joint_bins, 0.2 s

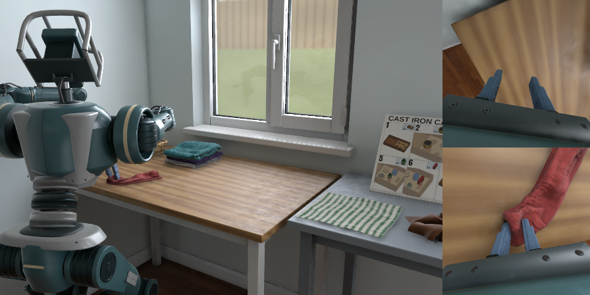R joints 90 -3 -100 84 -87 98 98, 382 37 781, -6 -30 -95, -18 -93 31, 22. L joints 111 41 -111 83 106 -85 73, 529 249 893, 0 0 -100, 57 -82 0, 50. Torso joints 263. Base. Camera -1077 -688 1291, 95 18 -24, 18 -98 -1

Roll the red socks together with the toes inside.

128 130 128 131 128 128 129 38 128 128 128 128 128 128 128 116 128 128 128 128
